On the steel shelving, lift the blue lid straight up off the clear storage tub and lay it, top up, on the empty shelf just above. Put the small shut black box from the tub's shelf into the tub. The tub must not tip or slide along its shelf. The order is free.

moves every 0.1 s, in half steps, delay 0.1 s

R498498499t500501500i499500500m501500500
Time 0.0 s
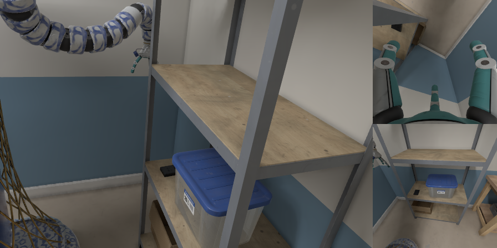C527 R462627645500600500464500593142t500418647i571541647m429541647e433564587

R496502495501502498500t500512500i490494500m510494500
R492506491504508498500e512512475
R483516481506516494500t500511499i491495499m509495499e520526449
R474526469508524493500t500507499i491495499m509495499e530538423
R466536459512530491500t500506500i490495500m510495500e533548406
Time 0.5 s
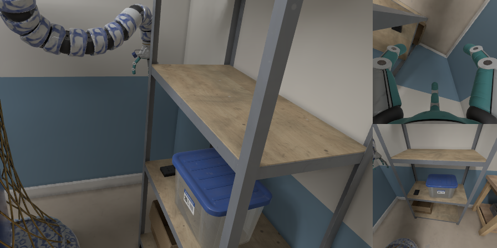C527 R460629643503600503470498595119t500432646i558534647m442534647e435567581

R460542454515534490500t500505500i490494500m510494500
R456544452515536490500t500506500i495497500m505497500
R457544450517538491500t500507500i496497500m504497500
R453550445518544489500i499500500m501500500
R448558438519548488500t500505501i486492500m514492500
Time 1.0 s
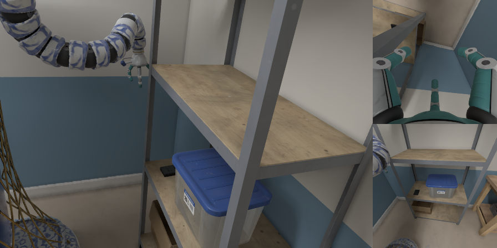C527 R454636635512599510492491599099t500441646i549528647m451528647e438574565

R443560435522552485500t500502500i499499500m501499500
R438568427522556485500t500504500i494496500m506496500e469568406
R436568426525558484500t500501500i505503500m495503500e451592412
R440568419526564487500e438604411
R450564414529572489500t500499500
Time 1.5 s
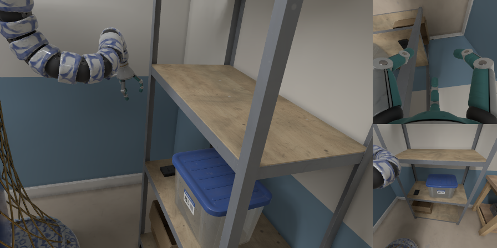C527 R443650621528594517526475593089t500445647i545526647m455526647e434585546

R471560402531578495500
R493554397534580501500
R520544394534580508500e466554383
R539534396534578513500e476540382
R556524398534574517500e493516383
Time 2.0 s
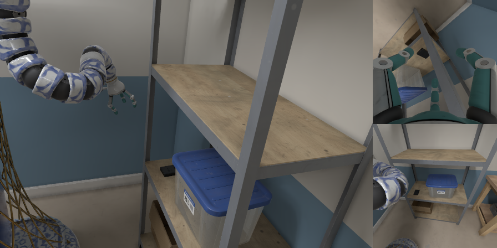C527 R440661601539590520568457559094t500444647i547527647m453527647e422603525

R566520402535572520500e491516387
R570520402535570520500e494508386
R574520399536572521500e489510390
R577518399536574521500e480516394
R581516395538576522500e475518398
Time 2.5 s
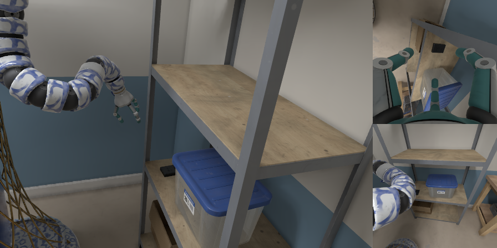C527 R456666579537590523592462501094t500444647i547528647m453528647e420606498

R582516393541578521500e467526405
R580510394543576522500e468516403
R575504393545574521500e473500399
R566492397547568518500e473488399
R555484400547564515500e460492405
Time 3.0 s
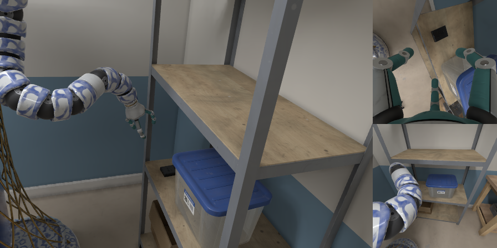C527 R471668560536589529585482450094t500444647i547528647m453528647e416609483

R549478403548560514500e445506415
R541474408549554512500e437514425
R536470410549552512500e439498421
R531466410550550510500e436498426
R530462404553552512500e429506434
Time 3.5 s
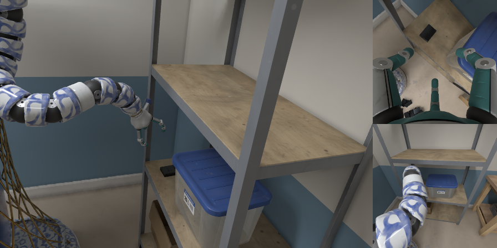C527 R480663541541581542558513420094t500444647i547528647m453528647e406609465

R532458401557556510500e419524449
R531456393562560513500e414536462
R534452388565564512500e413544475
R535450384569566512500e417548487
R536450382569568512500e428548498
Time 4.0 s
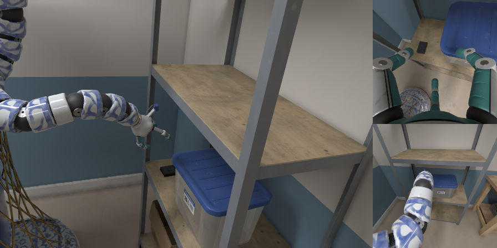C527 R488654520554565553521551417094t500444647i547528647m453528647e391613455

R536450382569570512500e437544505
R536450382568570514500e448540510
R534450385566566513500e461534512
R532452392563562511500
R528458408554554510500
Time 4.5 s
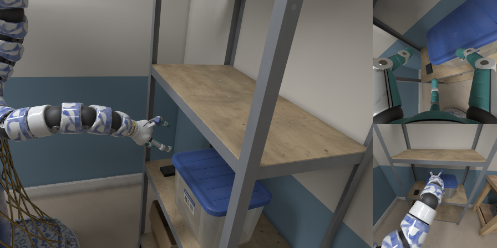C527 R496643496574546550481585450094t500444647i547528647m453528647e379621455

R523464423546546508500
R518472445534534506500
R512480463523524504500
R505488480512514503500
R501494491
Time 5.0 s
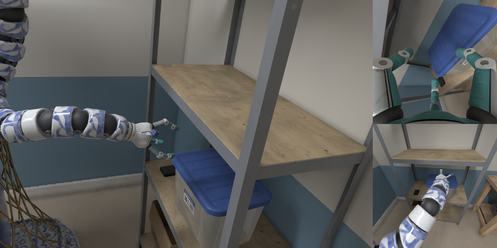C527 R500637482584538540467593482094t500444647i547528647m453528647e376625458

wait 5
R498498503
hold
hold
R498498503
hold
hold
hold
R499500502
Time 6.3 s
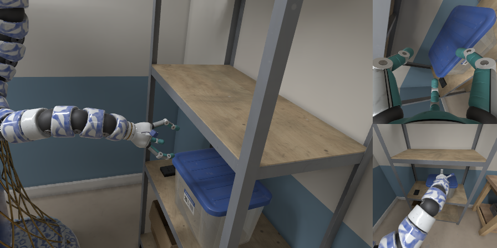C527 R500637481584538539466593484094t500444647i547528647m453528647e376625458

R499510502e500508493
R499524502e500522493
R499542502e500540496
R499556502e500554500
R499564502e499560502
R499564502e499562502
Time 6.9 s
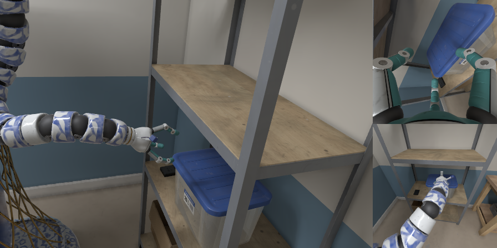C527 R501642481584538539466593484094t500444647i547528647m453528647e376630457

R499558502e499560502
R499554502e500558500
R499554502e500558500
R499556502e500558500
R499556502e500558500
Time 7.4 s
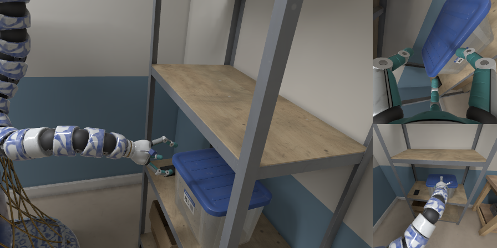C527 R501655481584537539466593484094t500444647i547528647m453528647e376642458

R499556502e500556500
R499552502e501554498
R499546502e499552497
R497536501e500546496
R497522501e500530496
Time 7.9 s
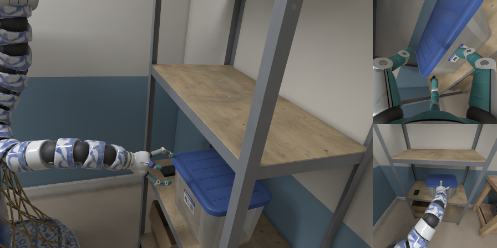C527 R501666481584537539466593484094t500444647i547528647m453528647e376653458

hold
hold
hold
R506506506501500498500
R516514509502500497500
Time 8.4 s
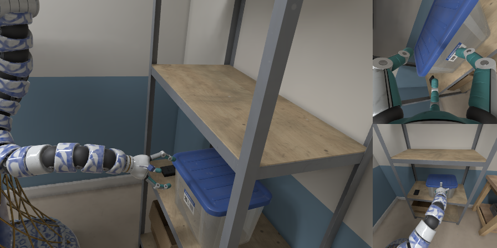C527 R500669481584537539466593484094t500444647i547528647m453528647e376657457

R530530515504500493500
R545546521504500489500
R560560528505502487500
R568568530506502485500
R567562532505502487500
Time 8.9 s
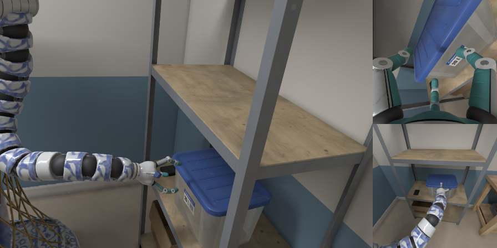C527 R510677485587529540473596488094t500444647i547528647m453528647e383665464

R561556530504502489500
R549538528
R538524522
R526508515e525502505
R516502509
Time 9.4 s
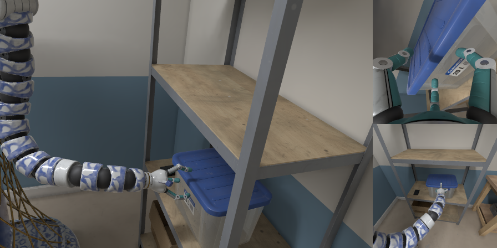C527 R520685490588524540478597490094t500444647i547528647m453528647e391671471

hold
R502500504500500500500
hold
R499498502
hold
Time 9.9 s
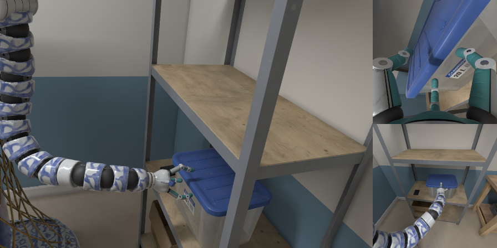C527 R522685491588524540478597490094t500444647i547528647m453528647e393671471

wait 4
R498498499
hold
hold
hold
R497496501
R498486499
R498446499
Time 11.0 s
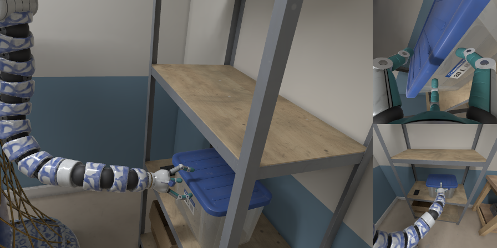C527 R522685490588524540478597490094t500444647i547528647m453528647e393671471

R500408500499500502500
R504402505496500507500
R511420509493500512500e529444454
R516456512492500518500i501496500m500496500e541452466
R524482511492500518500e544462475
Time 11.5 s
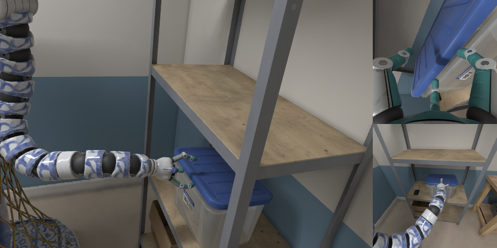C527 R523672490587530539473596488096t500444647i548529647m452529647e395664465

R518494508494500515500i500497500m500497500
hold
hold
R498500503
hold
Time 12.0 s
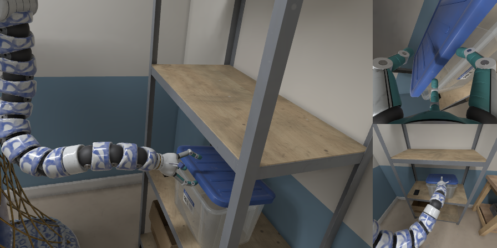C527 R525671492584538538466593484095t500445647i548527647m452527647e401659462

hold
R512510507496500507500
R527518513493500517500
R539520520490500522500i499499499m500499499
R545512521488500525500
R545506521487500527500
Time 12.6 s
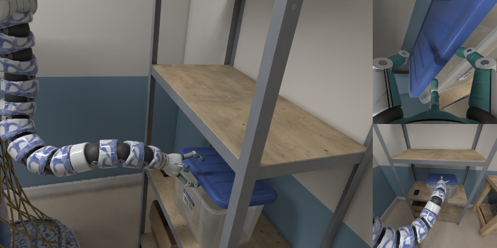C527 R530674494581546537458589481095t500445647i548527646m452527646e406658463

R544504520488500525500
R526518515491500520500e558492531
R516524509
R515532511i500500501m500500501
R526532515
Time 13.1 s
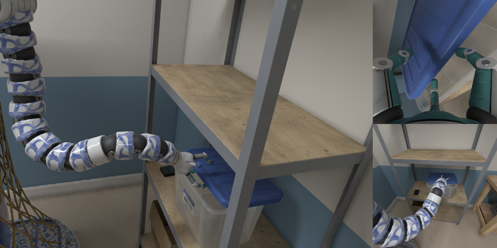C527 R536678497574559534446581476094t500444647i548527646m452527646e420654467

R543534522i500501501m500501501
R549536523
R544532523
R533522519t500504500i496498500m504498500
R521510512500502496500
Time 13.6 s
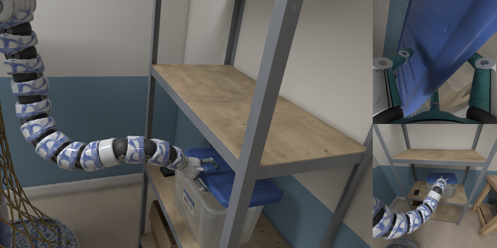C527 R545685501573559534446581476095t500444647i548528647m452528647e427656473

R510498506503502490500t500510500i491495500m509495500
R503490502506500485500t500502500i497498500m503498500
R499488502508500482500t500506499i492495499m508495499
R497486501510500478500t500504500i496497500m504498500
R497486501509500475500t500510500i491495500m509495500
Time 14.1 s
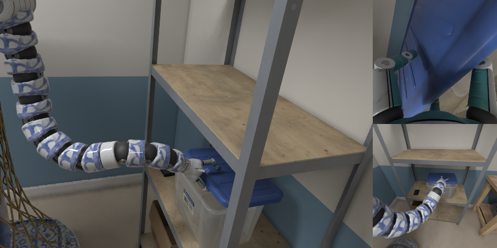C527 R547685502577552536452585478076t500453646i539523646m460523646e427658474

R497482501509500475500t500512500i491495500m510495500
R496482502509500475500t500512500i491495500m510494500
R497480501511500476500t500509500i493496500
R496482500510500478500t500504499i495497499m505497499e478520501
R496482500511500476500t500507498i490494497m509495497e479522504
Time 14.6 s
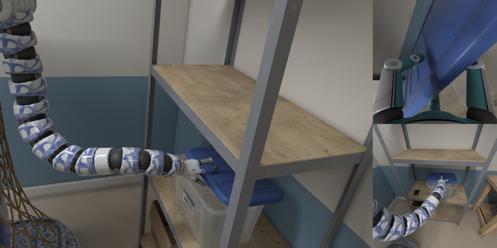C527 R547681502585536539467593485049t500468647i528517647m472516647e422663476

R497482501511502476500
R497482501511502476500t500507498i491494497m509495497
R499478502509502475500t500503500i496497500m504497500
R498480499508500477500t500505499i495497499m505497499
R497484501508500479500t500502500i498499500m502499500
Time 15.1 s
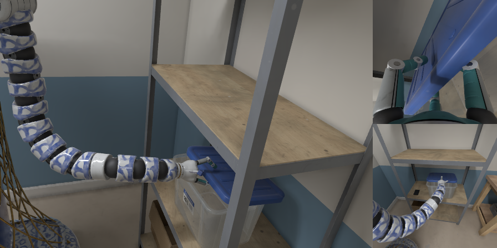C527 R547678502589520541482598492029t500476645i519511644m481511644e418668478

R497488501507500483500t500505499i495497498m505497498
R497492501506500485500t500502500i498499500m502499500
R499494502505500487500t500503500i496497499m504497499
R499496502504500489500t500503500i496497499m504497499
Rt500504499i495497498m505497498
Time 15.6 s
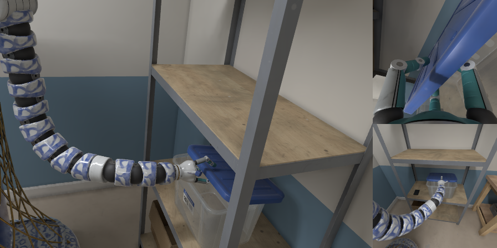C527 R547675501591509541492600496020t500480644i515509643m485509643e417671482

Rt500504499i495497499m504497499
Rt500503499m504498499
Rt500503500i497498499m503498500
Ri497498499m503498499
R499502502t500502500i497498499
Rt500502500i497498499m503498499
Rt500502499i497498499
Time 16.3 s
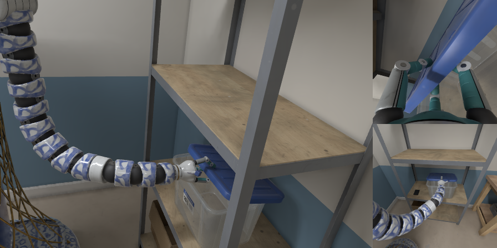C527 R547675501591508541493600496006t500487643i508505642m491506642e417671483

Rt500502500
R499500502503500495500t500502500m502498500
R499490502506500490500i498498499
R499480502508500482500t500503499i497497499m503498499
R497472501511500476500t500503499
R493468500514498471500i497497499m503497498
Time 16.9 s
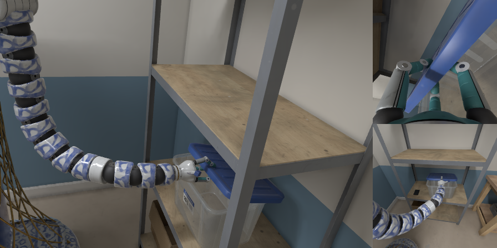C527 R547673501591503541498600499004t500488644i507505642m492505643e417672484

R488466497514498467500t500504499
R484464495516500463500m503497498
R482464494517500462500i497496498
R482466494516500463500
R489472496
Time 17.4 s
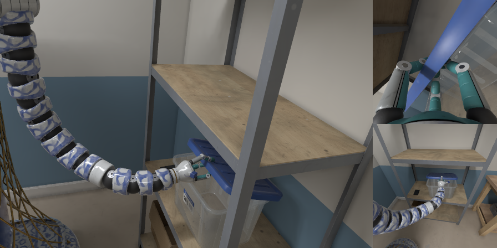C527 R545667501589479540519598509007t500485646i506507643m493507643e418674492

R492486498505500484500
hold
hold
hold
R494492499502500497500
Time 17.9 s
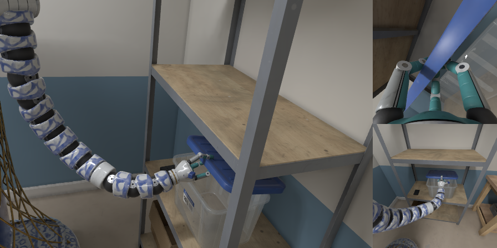C527 R544664500587470539528595512007t500485646i506507643m493507643e420675494

R486486496503500495500
R474478492502500492500
R461468487504502489500
R443462479505502487500
R426458472506502485500
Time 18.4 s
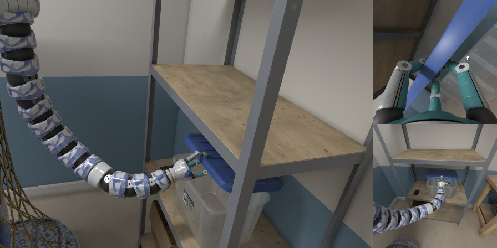C527 R540661498586466538531594513007t500485646i506507643m493507643e418675494

R404460466506502485500
R388462458505502484500
R373468452504502486500e404520498
R365476450503500488500e400518493
R360482447504500489500e397518491
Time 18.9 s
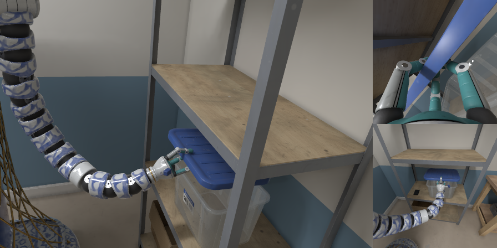C527 R520654490584459536538591515007t500485646i506507643m493507643e403678496

R358486446e397514494
R356486445504498489500
R356486445504498489500
R356486445
R358484446503500490500
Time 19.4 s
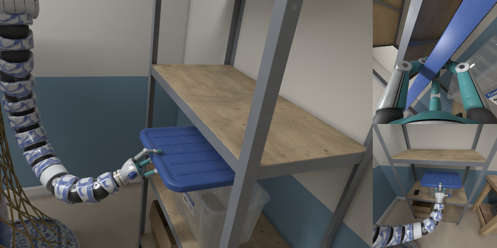C527 R491651479582455535542589517007t500485646i506507643m493507643e382681494

R360476447504500489500
R361466448504500489500
R369454448505498487500
R374446451504498489500
R384430457505498487500
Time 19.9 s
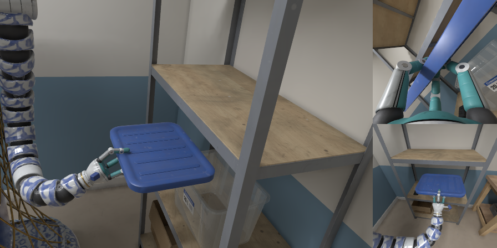C527 R464645468580450534546587518007t500485646i506507643m493507643e364680493

R398416460504500489500
R417400468504500489500
R436386475504500489500
R457374482504500489500
R476362489504500489500e488464468
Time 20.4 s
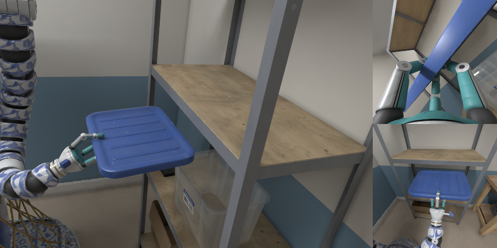C527 R445624460577445533551584520007t500485646i506507643m493507643e351675489

R495358497e500462463
R510362503502498492500e527468469
R529376510e542474471
R548394516501500498500e543472465
R573416526501500503500e539470453
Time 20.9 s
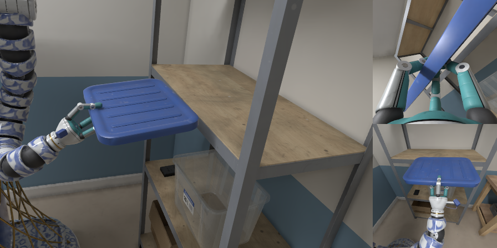C527 R447600460575443533553582521007t500485646i506507643m493507643e353669483

R594436533499502506500e543468449
R613454544497500510500e567476456
R629468549496502511500e593484470
R636480548496502511500e610490480
R640486550496502511500e604484472
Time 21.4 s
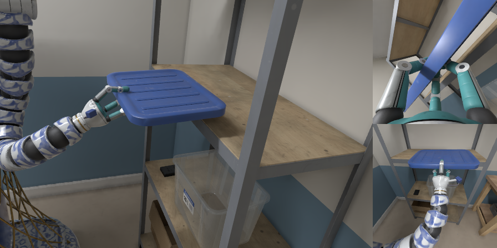C527 R468589467578448535548586519007t500485646i506507643m493507643e363663472

R636494548496502511500e590478460
R631500550496502511500e580474454
R619508545497502510500e576478461
R608514541498502508500e573484473
R589520537e562494489
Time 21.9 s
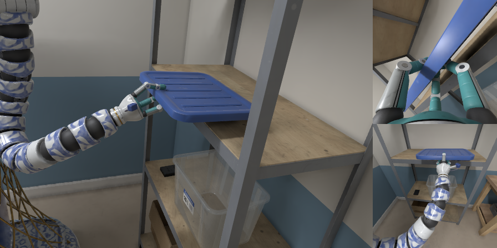C527 R494588476582456536541590516007t500485646i506507643m493507643e382658464

R571520529e553502500
R549516523499502502500e539502504
R532512516e526504508
R517516510e515510513
R509524505e508518523
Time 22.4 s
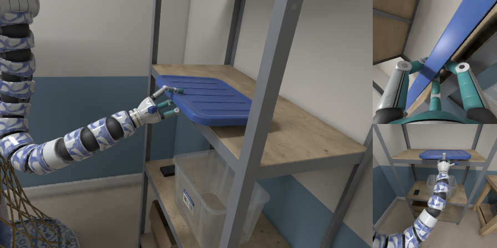C527 R507592481583458536539591516007t500485646i506507643m493507643e392657463

R502532504e503524532
R499534502e501526535
R497534501e501526535
R496530502499500502500m503495499e499518525
R498522503497500505500t500497500i507500502m494500502e493504500
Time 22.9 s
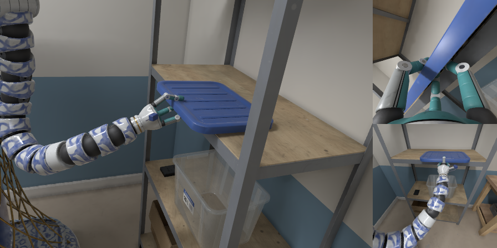C527 R508599481583458536539591515006t500486646i506507643m493507643e392661468

R499512502497500510500t500478502i524510505m477510505e487488474
R499506502497500510500t500468501i535518504m466518504
Rt500470500i531517502m470517502
hold
hold
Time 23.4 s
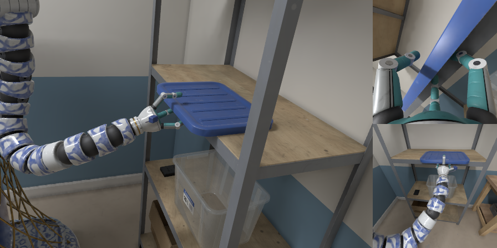C527 R508601481585463537534593514073t500454647i538522647m462522647e390660465

Rt500498500
R497498501
R492500498
R482502494498500503500
R463504488499500506500
R439504481496500511500
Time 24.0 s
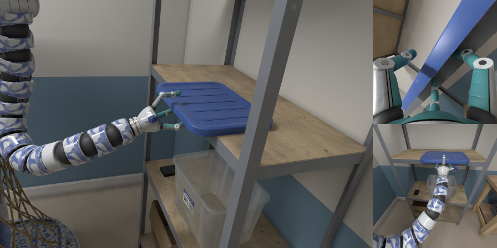C527 R507602481586464537534593514083t500450647i543525647m457525647e389660465

R422496476495502513500
R413482475494504515500
R425466482494504515500
R455456490494504515500
R495454504495502513500e476402422
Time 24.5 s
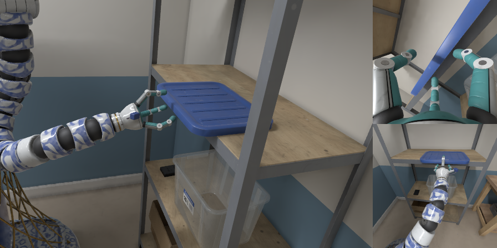C527 R493600476590473536525596510083t500450647i543525647m457525647e372651456

R537470519496502511500e517402422
R565480528498500508500e550412434
R579490536496500507500e568414442
R580492534497500505500e573410450
R572492535497500505500e571426465
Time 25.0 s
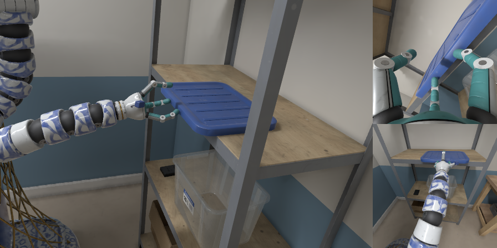C527 R500595478592482536517598507083t500450647i543525647m457525647e374632441

R563494534497500505500e574476492
R560492528e581530519
R556496523499502506500e583564541
R552498518e578570549
R534500513e554550538
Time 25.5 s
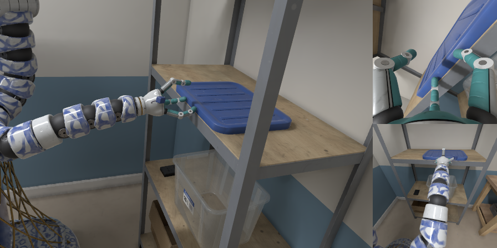C527 R513594484592485536514599505083t500450647i543525647m457525647e390628439

Re530530524
hold
Ri499501500
hold
Rm500502500
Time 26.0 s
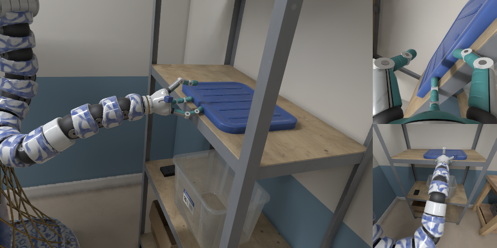C527 R518594486593487536512599505083t500450647i543524647m457524647e397635444

Ri499502500
Re507518516
Rm501502500e511530525
Ri499503500m501503500e515538534
Re517536535
Re518534538
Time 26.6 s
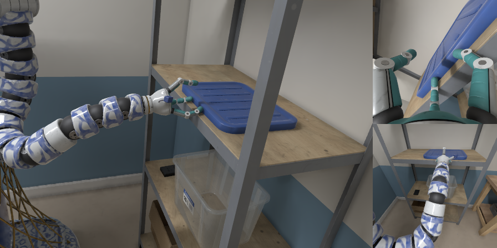C527 R518594486593487536512599505083t500450647i543524647m457524647e398639447

Re518534540
Re519532543
Re519530543
Re521526544
Ri500503500e521524544
